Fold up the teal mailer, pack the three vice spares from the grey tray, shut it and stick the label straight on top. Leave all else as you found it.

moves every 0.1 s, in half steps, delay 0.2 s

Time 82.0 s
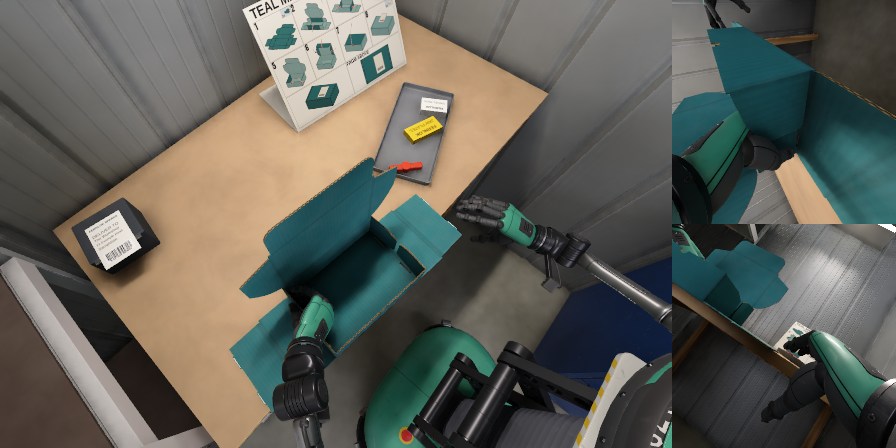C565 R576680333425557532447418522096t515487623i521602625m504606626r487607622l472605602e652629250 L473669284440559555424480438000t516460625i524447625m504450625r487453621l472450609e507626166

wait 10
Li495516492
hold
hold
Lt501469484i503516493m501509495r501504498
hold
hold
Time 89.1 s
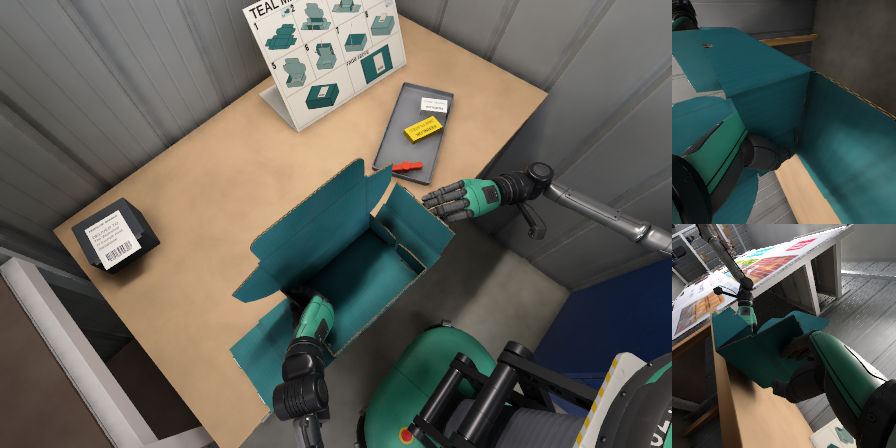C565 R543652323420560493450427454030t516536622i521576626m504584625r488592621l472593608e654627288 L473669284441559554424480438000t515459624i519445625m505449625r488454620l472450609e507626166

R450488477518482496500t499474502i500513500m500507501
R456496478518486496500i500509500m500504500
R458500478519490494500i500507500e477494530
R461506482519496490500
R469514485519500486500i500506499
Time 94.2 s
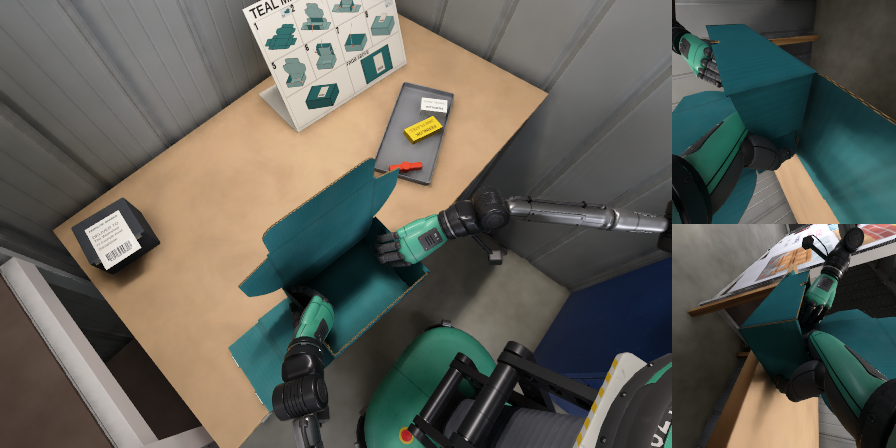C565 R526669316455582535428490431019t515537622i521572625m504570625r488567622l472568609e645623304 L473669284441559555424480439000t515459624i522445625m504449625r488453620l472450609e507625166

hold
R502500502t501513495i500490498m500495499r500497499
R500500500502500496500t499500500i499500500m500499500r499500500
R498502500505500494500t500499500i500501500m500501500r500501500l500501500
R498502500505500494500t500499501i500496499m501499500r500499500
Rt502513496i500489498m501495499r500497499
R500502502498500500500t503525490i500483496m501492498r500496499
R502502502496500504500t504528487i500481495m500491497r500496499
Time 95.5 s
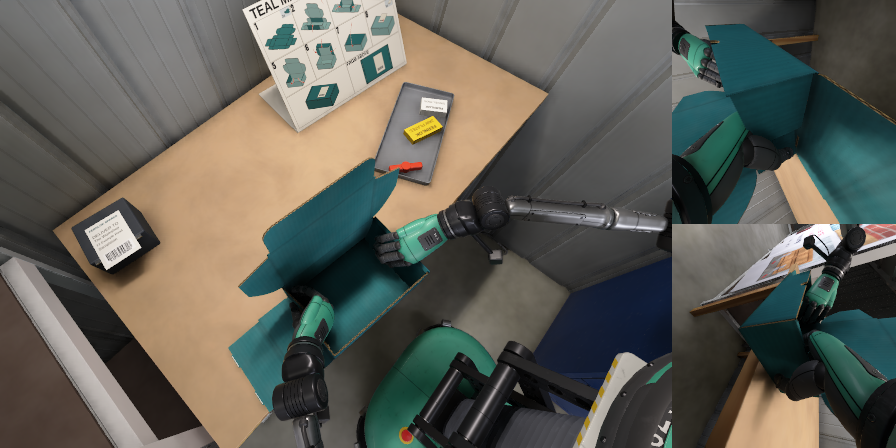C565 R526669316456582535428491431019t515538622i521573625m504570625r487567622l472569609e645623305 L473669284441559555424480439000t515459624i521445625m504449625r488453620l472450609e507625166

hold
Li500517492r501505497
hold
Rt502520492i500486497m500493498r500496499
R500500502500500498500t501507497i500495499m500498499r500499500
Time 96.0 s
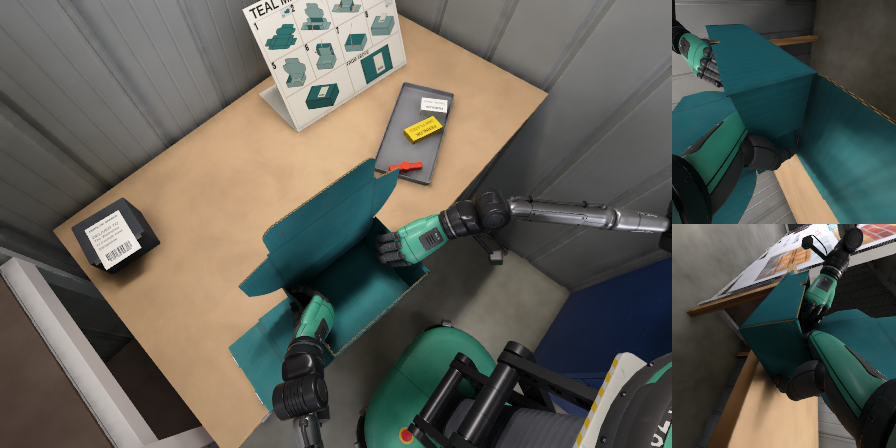C565 R527669316455582535428490432019t515538622i521573625m504570625r488567622l472569609e646623304 L474669284441560555423480439000t515459624i520445625m504449625r488453620l472450609e507625166

R498500500502500496500t500499500i500501500m500501500r500501500
R496502500505500494500t500499500i500501500m500501500r500501500l500502500
R496502498505500494500t500499501i500497500m500499500r500499499l500501500
R498500500t501511497i500490499m500496499r500497499
R500500502498500502500t503523491i499485497m501493498r500496499
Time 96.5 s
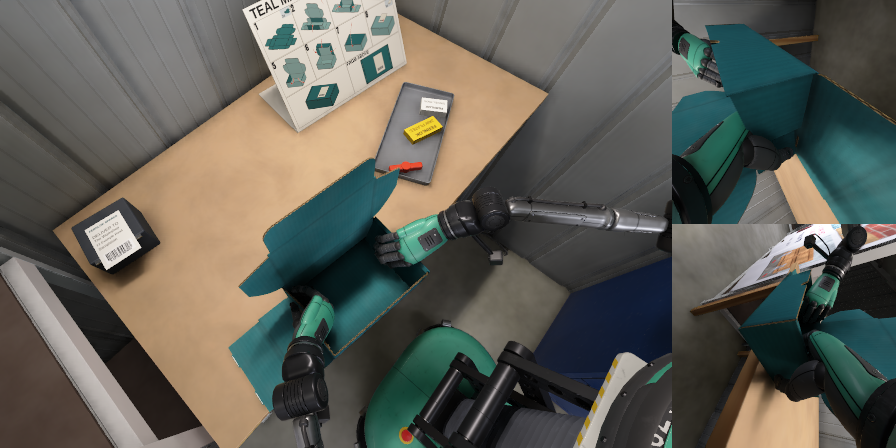C565 R526669316457583537428494431023t515535623i521575625m504572625r487568622l472570609e644623304 L474669284441559555424480439000t515459624i521446625m504449625r488453620l472450609e507625166

R500502502496500504500t504528487i499482496m501492498r500496499
R502502502t503524489i500484496m500493498r500497499
R502500502498500504500t502519492i500487497l500499500
R502500504498500504500t503522490i500485496r501496499
Rt503525488i499483495m501492497
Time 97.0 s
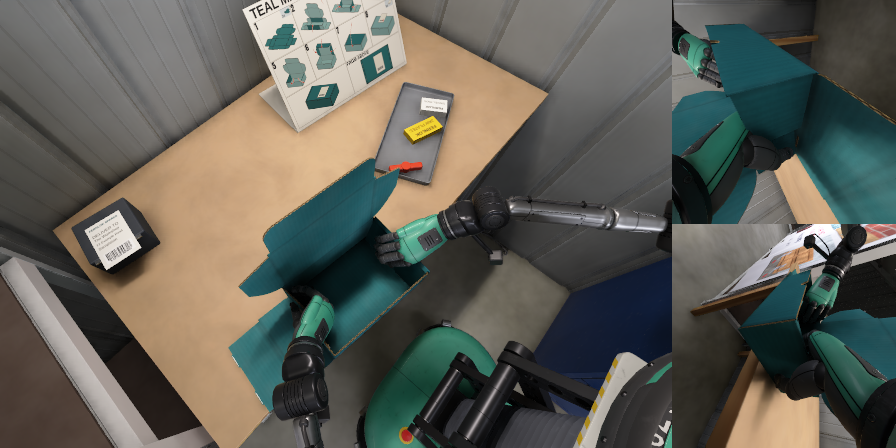C565 R527669316456583536428492431019t515538623i521573626m504570625r487567621l472570609e645623305 L474669284441559555424480439000t515459624i521446625m504449625r488453620l472450609e507625166

Rt503526487i499482495m501491497r501495499
R500500502
hold
Rt502520492i500486497m500493498r500496499
R498500500t501507497i500495499m500498499r500499500
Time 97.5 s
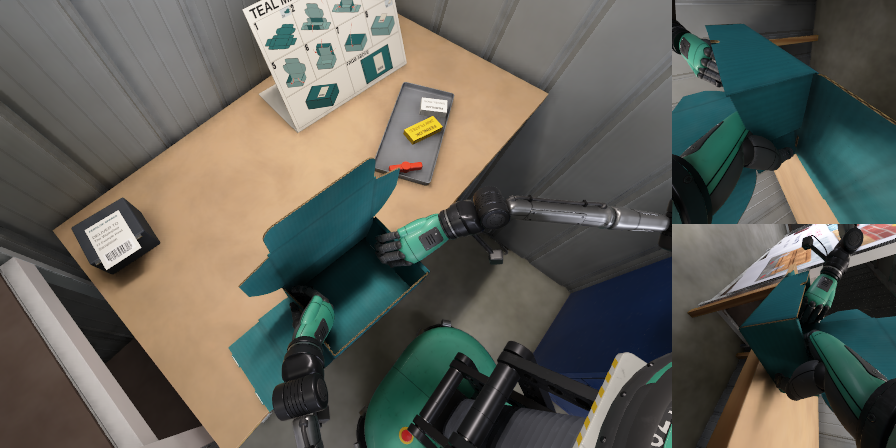C565 R527669316455582535428490431018t515538622i521573625m504571625r488567622l472569609e646622305 L474669284441559555423480439000t515459624i521446625m504449625r488453620l472450609e507625166

R496500500502500496500t500499500i500501500m500501500r500501500l500501500
R496500498505500494500t500499500i500502500r500502500l500502500
R496500498505502494500t500498501i500498500r500499500l500501500
Rt501508498i500492499m500497500r500498499
R500500502498500502500t502518494i500488498m500494499r500497499l500499500
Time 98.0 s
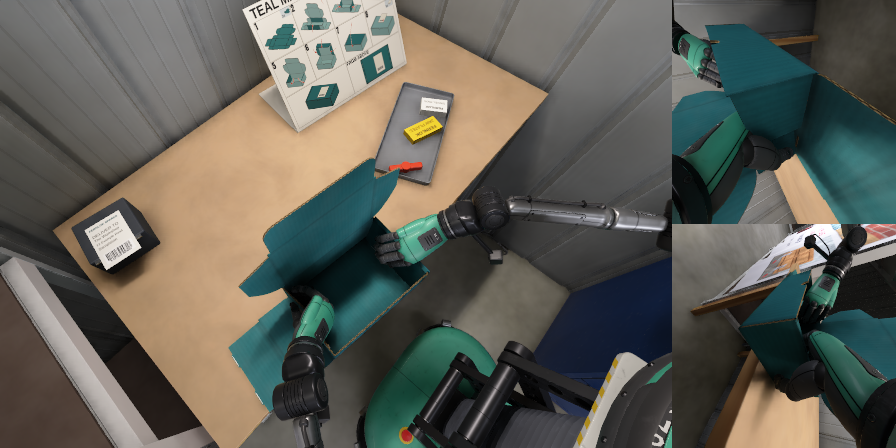C565 R526669316457583537428494431023t515536623i521575625m504572625r488569622l472570609e644623305 L474669284441559555423480439000t515459624i521446625m504449625r488453620l472450609e507625166

Rt501512496i500493499m500497499
R502502502498500504500t501514495i500491498m500497499
R502502502496500504500t501516494i499489498m500495499r500498500
Rt502518492i499488497m500495498
R502500502498500502500t502521491i500486497m500493498r500496499
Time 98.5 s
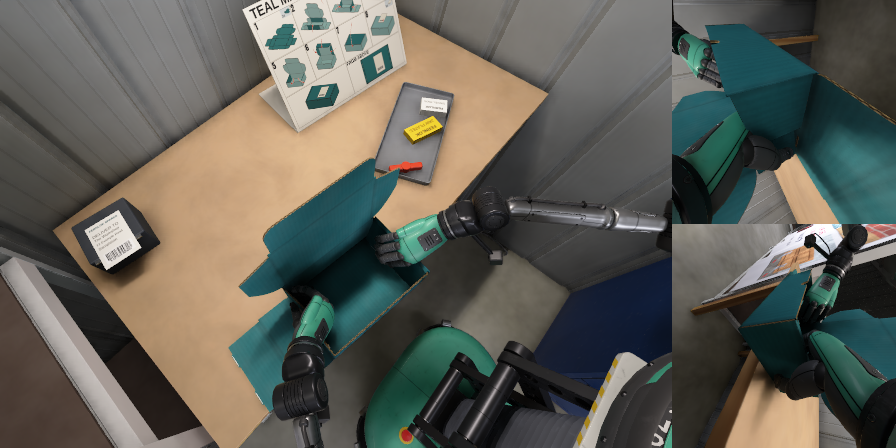C565 R527669316456582536428491431019t515537623i521573625m504571625r488567621l472569609e645623305 L474669284441559555424480439000t515459624i521446625m504449625r488453620l472450609e507625166

R500500502t502518492i500487497m500494498
R500500502t503521491i500485497m500493498
Rt503524489i499484496m500492498r501495499
Rt502519492i499487497m500494498r501496499
R498500500502500498500t501507497i500496499m500498499r500499500
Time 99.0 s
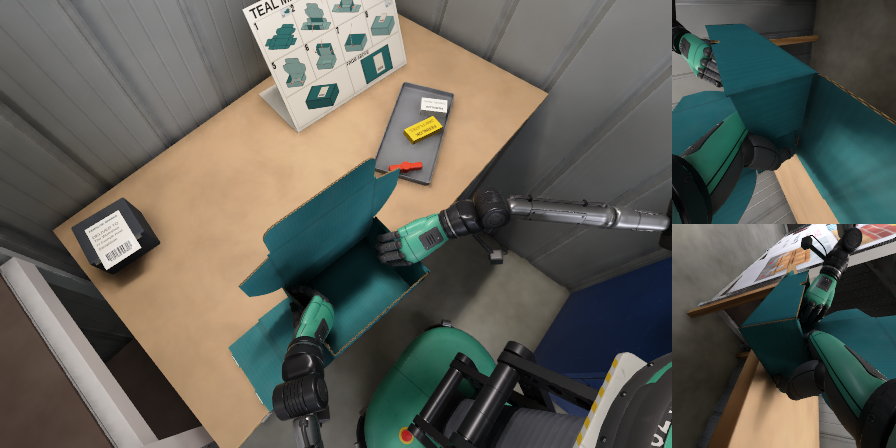C565 R527669316455582535428489431018t515538623i521573625m504570625r487567621l472569609e646622305 L474669284441559555423480439000t515459624i521446625m504449625r488453620l472450609e507625166

R496500500502500496500t500499500i500501500m500501500r500501500l500501500
R496500498505500494500t500499500i500501500m500502500r500502500l500502500
R496500498505500494500t500498501i500498500m500499500r500499500l500499500
Rt501508498i500492499m501496500
R500500500498500502500t501512496i500491498m501495499
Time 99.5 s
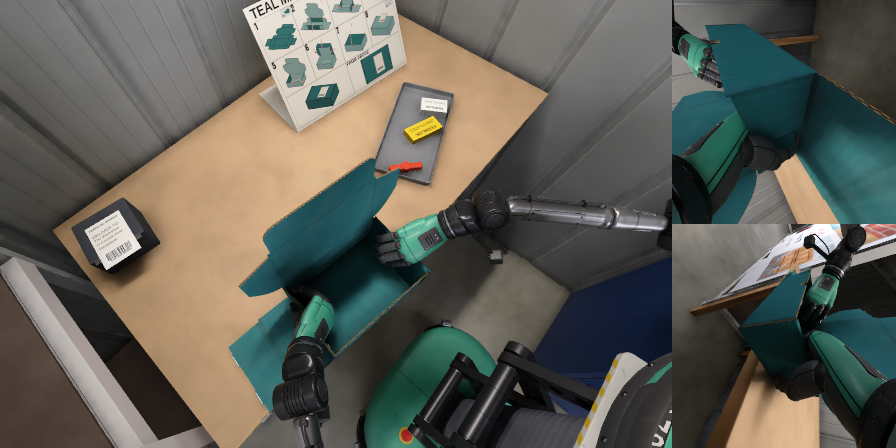C565 R527669316457583537428494431022t515536623i521574625m504572625r488569622l472571609e644623305 L474669284441559555423480439000t515459624i521446625m504449625r488453620l472450609e507625166

Rt501513495r500498499
R502502502498500504500t501516494i500490498m500496499r500497499
R502500502496500504500t502518493i500488498m500495499
R502500502m500495498
R502500502498502502500m500494498
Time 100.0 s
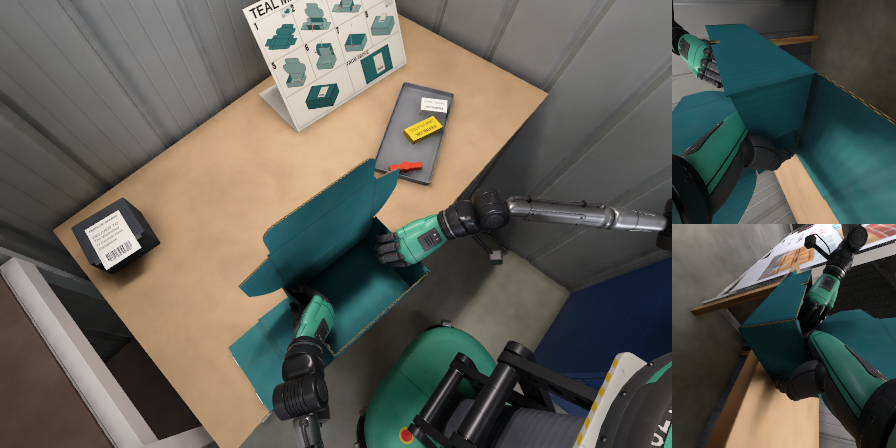C565 R527669316456582536428491431019t515537623i521573625m504570625r487567621l472569609e645622305 L474669284441559555424480439000t515459624i521446625m504449625r488453620l472450609e507625166

Rt502520492i499486497m500493498
R500500502500500500500t503523489i499485496m500492497r500496499
Rt503526487i499483495
R500500502
Rm500491497r501495499
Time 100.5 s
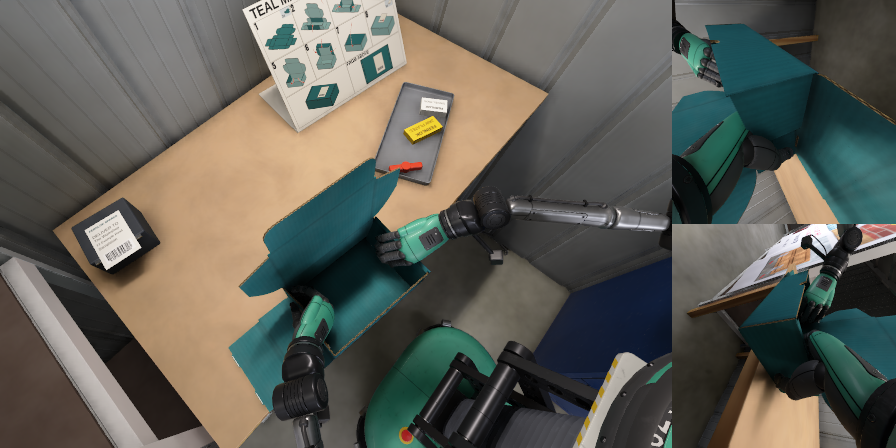C565 R527669316455582535428490431018t515538623i521572625m504570625r487567621l472569609e646622305 L474669284441559555423480439000t515459624i521446625m504449625r488453620l472450609e507625166

Ri500483496
hold
hold
R500500500498500502500 Li499516493m500507497
R500500502495500506500
R500502502495500508500
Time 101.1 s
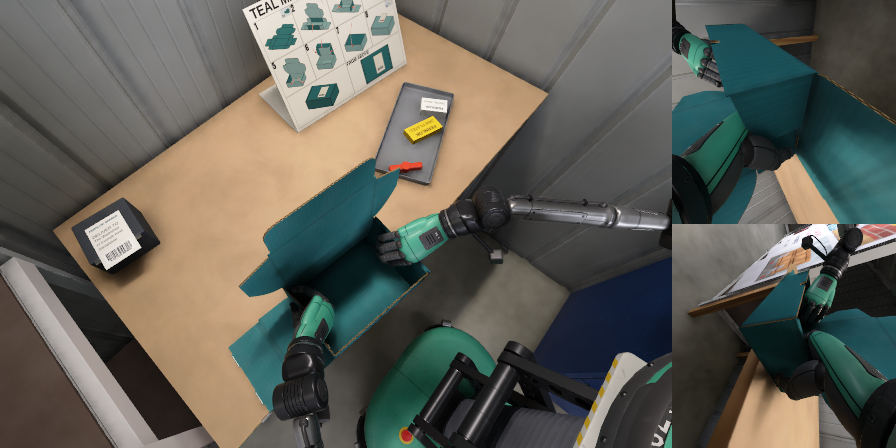C565 R527669316455582535428490431017t515539622i521572625m504570625r488567622l472569609e646622305 L474669284441559555423480439000t515459624i521446625m504449625r488453620l472450609e507625166

R500500502493502507500
R500500500493502507500
R500500500493500507500
R500500502495500506500
hold
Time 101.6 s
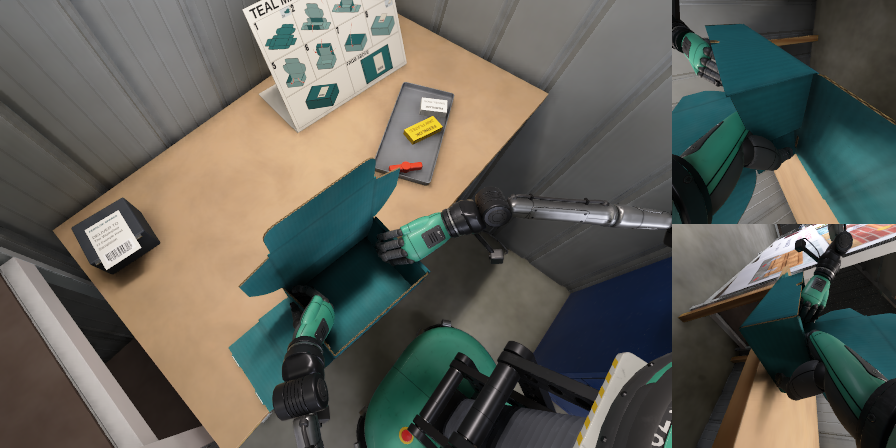C565 R527669316450581531429482432015t515539622i521570625m504569625r488568622l472569609e648621305 L474669284441560555423480439000t515459624i520445625m503449625r488453620l472450609e507625166

R498500500
Rt505524489r500493498
hold
hold
hold
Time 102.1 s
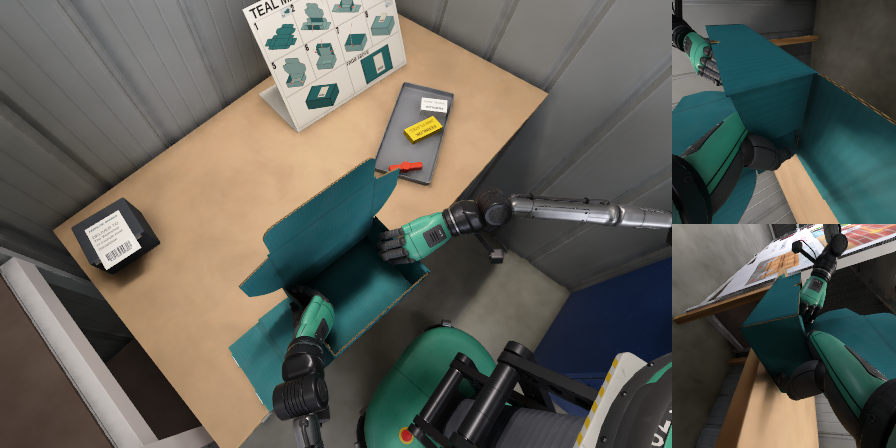C565 R527670316449581530429480432015t515540622i521570625m504569625r488568622l472569609e648621305 L474669284441560555423480439000t515459624i520445625m503449625r488453620l472450609e507625166

hold
hold
hold
hold
R499498492503504494500t504516493i500491497m500495498r501496499
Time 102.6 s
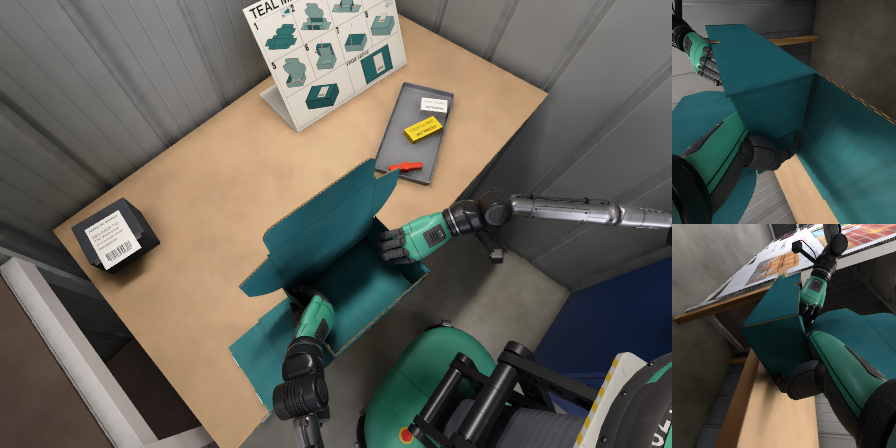C565 R527670316449581530429480432014t515540622i521569625m504568625r487567622l472569609e648621306 L474669284441560555423480439000t515459624i520445625m503449625r488453620l472450609e507625166

R497498486509506489500t501504499i500498500m500499500r500499500
R497498486514504483500t500499500i500501500m500501500r500501500l500501500
R495498491514502481500t500499501i500499500r500499500l500498500
R496500498509500487500t502513495i499492498m500496499r500498499
Rt504526488i499486496m500493498r500496499
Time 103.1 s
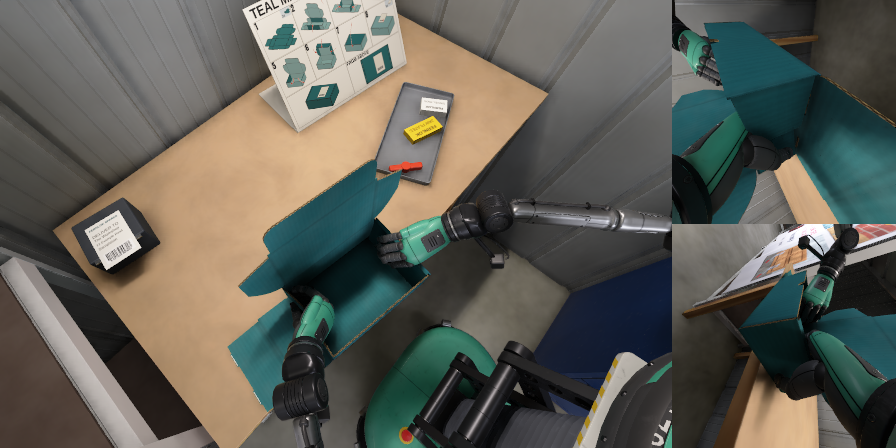C565 R527669314457582537426492433018t515537623i521570625m504569625r487567622l472569609e645623304 L474669284441559555424480439000t515459624i520445625m503449625r488453620l472450609e507625166

R500500500500500502500t504529486i499484495m500492498r500496499
R502500500495500506500t503527487i500484495
R502500500493500509500
R500502502491500509500t503523490i500485496m501494498
R500502502491500511500t503525488i499484495r501496499
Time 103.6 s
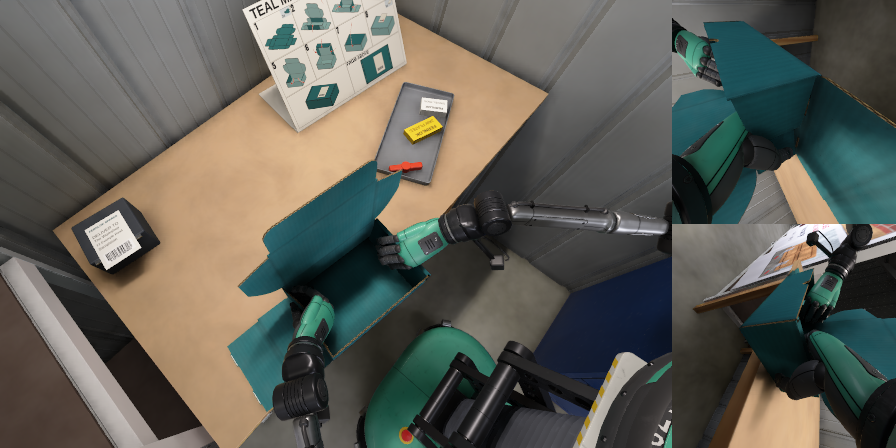C565 R527669315458583538426493433013t515539622i521568625m504566624r487565621l472567609e646623304 L474669284441559555424480439000t515459624i520445625m503449625r488453620l472450609e507625166

R500500502491500511500
Rm500493497
hold
hold
hold
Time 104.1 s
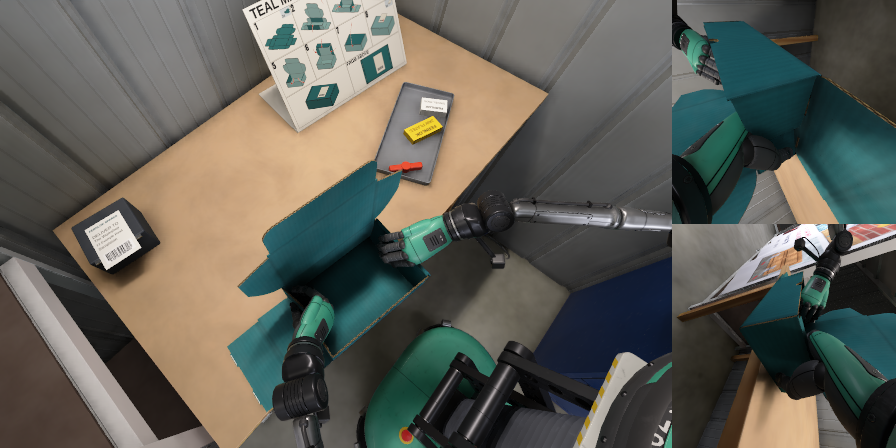C565 R527669315452581532427483434011t514540622i521566625m504566624r488565621l472567609e648621305 L474669284441559555424480439000t515459624i520445625m503449625r488453620l472450609e507625166

R498500500502500498500t502513495i500493498m500497499r500497499 Lt503471486
R498500498505500494500t500499500i500499500m501500500r500499500
R496498498511500485500i500501500m500501500r500501500l500501500
R494498497516500479500t501499501m500501501r499500500l501498500
R496500500511502485500t502509498i500495499m500498500r500499500
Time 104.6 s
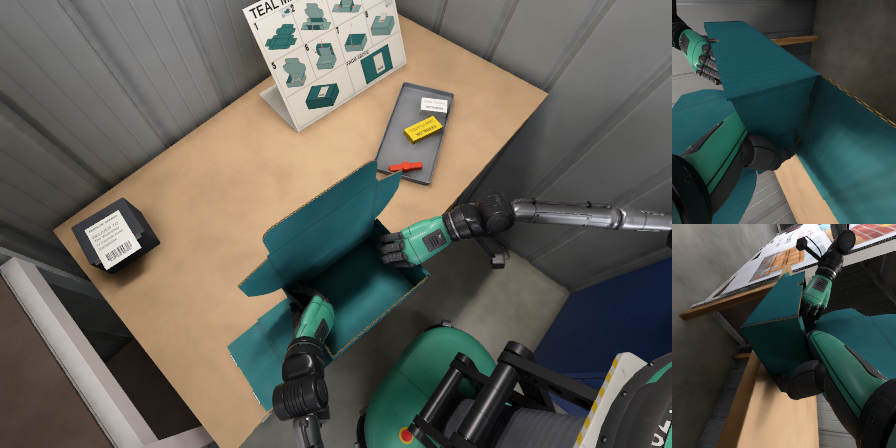C565 R527669315454582535427487433014t514538623i521567625m504567624r488565621l472567609e646622305 L474669284441559555424480439000t515459624i520445625m503449625r488453620l472450609e507625166

R500500502t502513496i500493499m500497499
R502500502498500504500t501512496r500498500e506502497
R502502502493498509500t501514495i500491498m500497499e512498497
R502502502489500513500t501516493i500489497m500496499r500497499
R502500502489500513500t502518492m500495498
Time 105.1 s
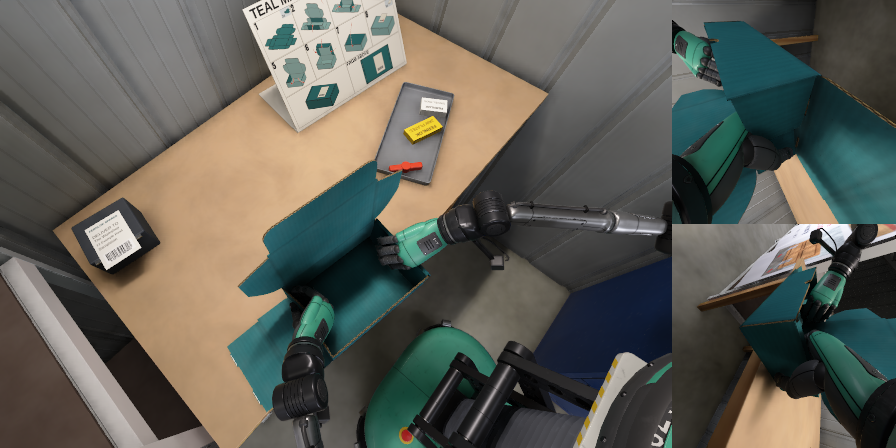C565 R527669315460583539426496433013t515539623i521567625m504566625r487564622l473565609e645623304 L474669284441559555424480439000t515459624i520445625m503449625r488453620l472450609e507626166

R502500502489500513500i499488496m500494498l500499500
R502500502489500513500t502519492i499487496r501496499
R500500502491500509500t503522490i499486496m500493498r501495498
Rt504525488i499485495m500492497l500497499
Rt504526487r500494498
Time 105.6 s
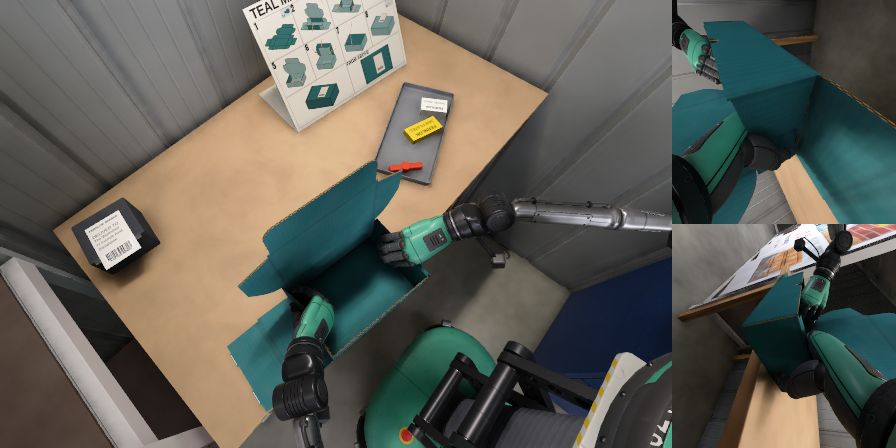C565 R528670315450581531427481434010t514540622i521566625m504566625r488566622l473566610e649621305 L474669284441559555424480439000t515459624i520445625m503449625r488453620l472450609e507625166

R500498500500502502500
hold
hold
hold
R498498500504500496500t503519491i500490497m500495498r501496499l501497500
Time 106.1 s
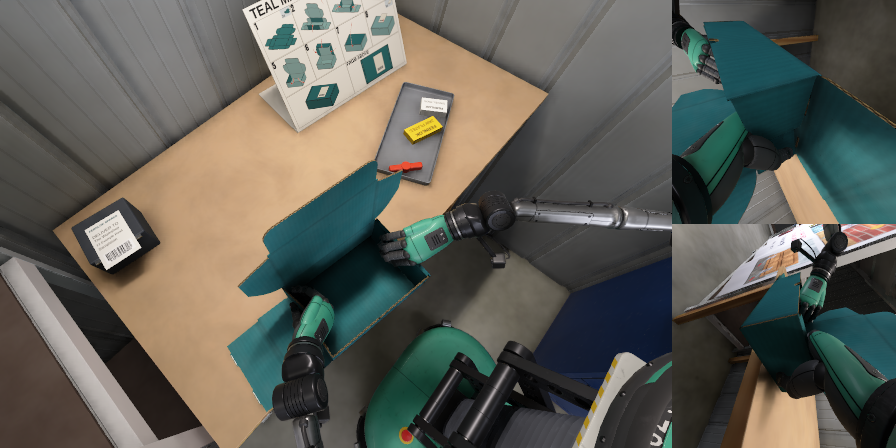C565 R528670315450581531427480434008t514541622i521564625m504565625r487565622l472566609e649621305 L474669284441559555423480439000t515459624i520445625m503449625r488453620l472450609e507625166

R496498498509500489500t501507497i500497499m500498499r500499500l500499500
R494498495514500483500t500499500i500501500m500501500r500501500l500501500
R494500495518500480500t501498501i500499500m500500501r500499500l500499500
R496500498511500485500t502512496i500492498m500497499r500498499
Rt503525489i500486496m500493497r500496499
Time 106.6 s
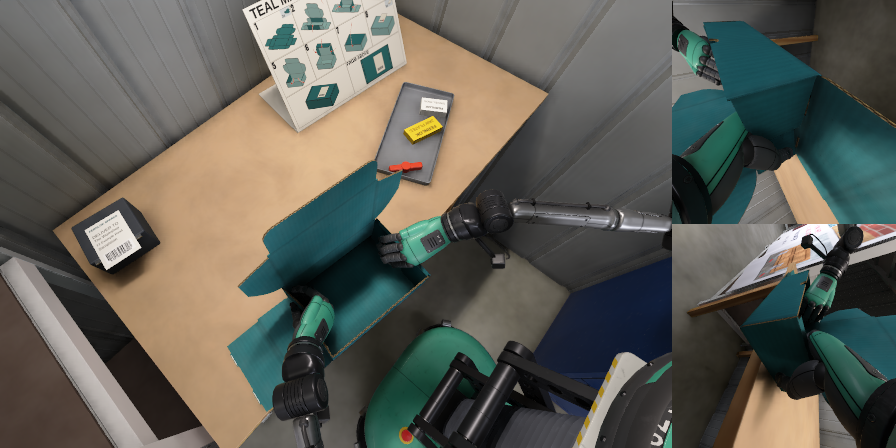C565 R527669315459583539426495433012t515538623i521566625m504566625r487565622l473566609e645623304 L474669284441559555424480439000t515459624i520445625m503449625r488453620l472450609e507625166

R502500502498500504500t502521491i500489497m500495498l500499500
R502500502493500509500l500499500
R502502502489500513500t501517493i499490497l500499500
R502502502489500513500l500499500
R502500502489500515500t502520491i499488496m501494498r501497499l500499500
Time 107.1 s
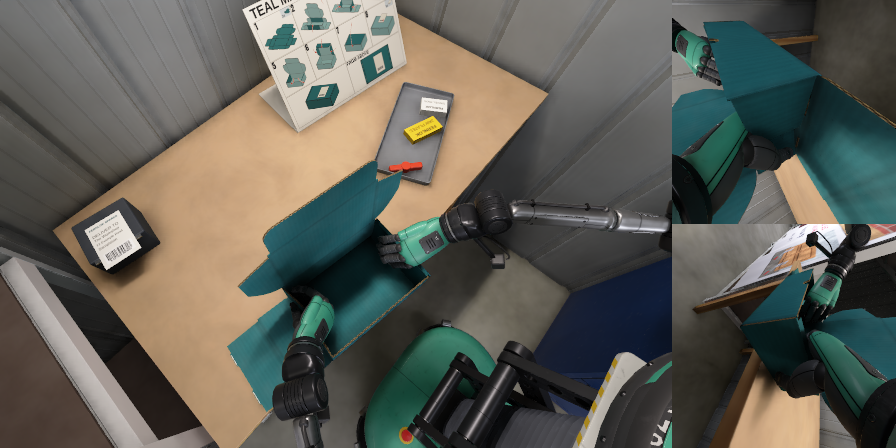C565 R528669315458583537426493433009t515541623i521565625m504564625r487563621l473564609e646623305 L474669284441559555424480439000t515459624i520445625m503449625r488453620l472450609e507625166

R502500502489500513500t503523489i499486496r501496499l500498500 Lt502472486m502507496r501504497
R500500502491502509500t504525487i499487496m501493498r501495499l500497499
Rl500496499
Rt504526487r500495498
Rm500494497r500494498
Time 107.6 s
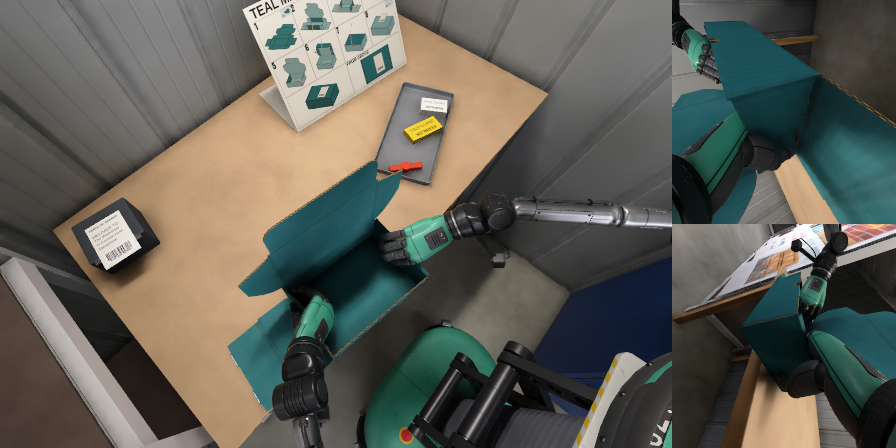C565 R528670315450581531427480434005t514542622i520561624m505563625r488564622l473566609e649620306 L473669284441559555424480439000t515459624i520445625m505449625r488452619l472450609e507625166

R498498500500500500500
R498498498505498494500
R496498500511496489500 L502508496500498500500
R485498509509486491500 L509508485500486500500
R474500520502474496500 L519506472498472500500
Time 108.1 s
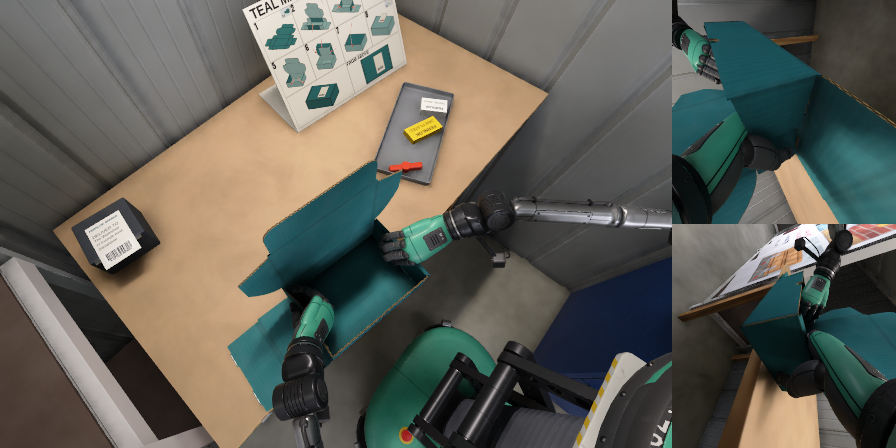C565 R528670315454582534427487433004t514543622i520561624m505562624r488563621l473564609e647621306 L473669284441559554424480438000t515459624i520445625m505449625r488452619l472450609e507626166

R471500527500466500500 L523506466498464500500
R472498525500466502500 L523506468500466500500m500508496r500503498
R480498516500478502500 L516506475500478500500
hold
Lr501502499
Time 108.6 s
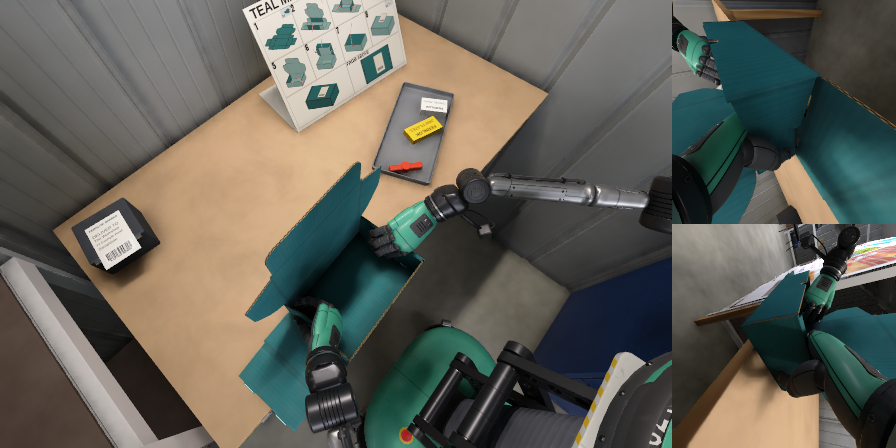C565 R521669320448582523446489416004t515543622i520561624m505562624r488562621l473564609e637619314 L477670277429559538441480421000t515459624i520445625m505449625r487453619l472450609e521631161

hold
R500500500t503522489i500490497m500496499l501498500
R500508500t502516493i501494498m499498500r500497499
R500518500t502511496i501496499m499499500
R500526500t501508497i500498499m499500500r500498499
R500532500t501505498i500499500
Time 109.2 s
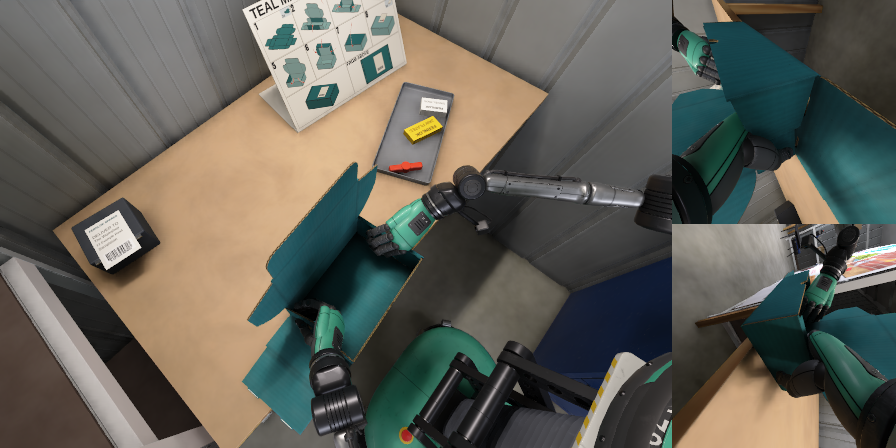C565 R521670320448582523447489416004t515543622i521562624m504562625r487562621l473564609e637619314 L477670276429559537442480421000t515459624i520445625m505449625r488452619l472450609e521631161

R500532500t502504499m501499500r500499500l500499500
Rt502502500m501500500r500500501
Ri500499500
Rt503502500r500499500
Ri500500499
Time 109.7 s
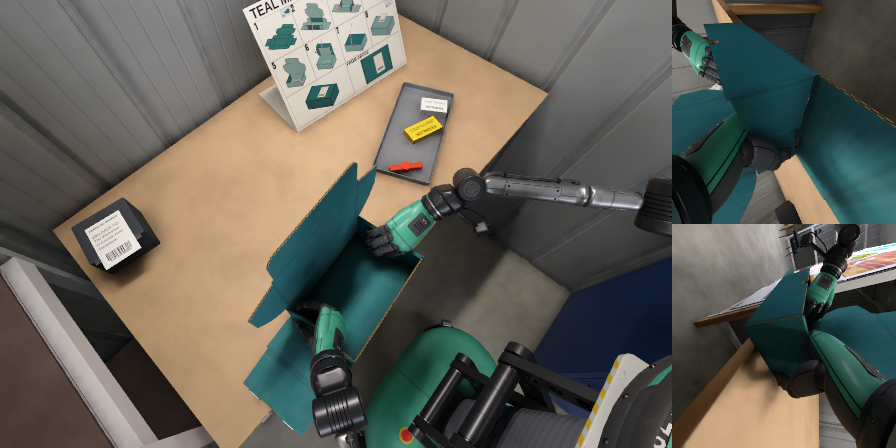C565 R521671320448582522446488417007t513541623i521562625m504563625r487563622l472564610e636620313 L477670276429559537442480421000t515459624i520445625m505449625r488452619l472450609e521631161

Rt502502500 L498502502
Rt502503499i500499500m500499500
hold
L498502502
hold
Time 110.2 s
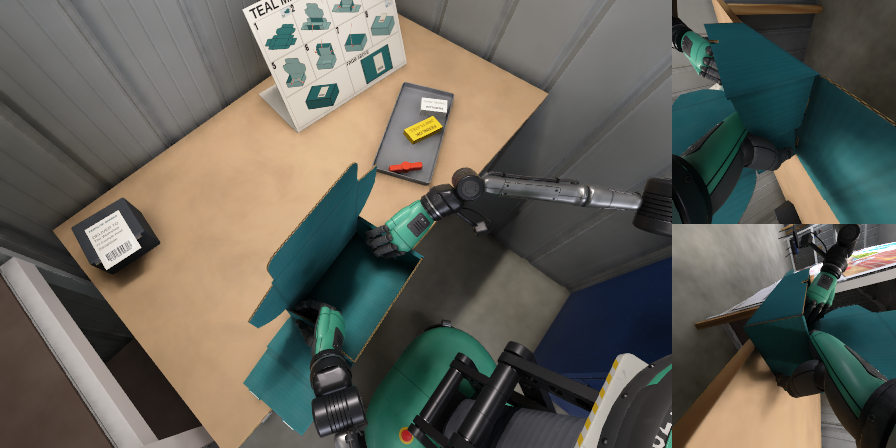C565 R521671320448583521446488417007t514540623i521562625m504562625r487563622l472564610e636620313 L477670276429559537442480421000t516459624i520445625m505449625r488452619l472450609e521631161

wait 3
R502524502 Lt502474488
R502518502t503511497i500496499m500498499r500498499 Lt501487495i500508497m500504498r500501500
R504512502t504521491i499490497m500495498r501496499l500498499 Lt500501500i500499500m500499500r500499500
R502512502508500497500t505528486i499486495m500492497l500497499 Ll500499500
R502512500513500495500r501496499 L500498500500500498500t500501500i500498500m500498500r500498500l500498500
R502512500510500497500t505527486i500485494m500492497r500495498l501498500 L509478491507504487500t500501500i500498500m500498500r500497500l500497500
Rl501498500 L518456482515510473500t500502500i500497500m500497500r500496500l500496500
Ri499484494 L522442476517512467500t500508500i500492500m500490500r500488501l500488500
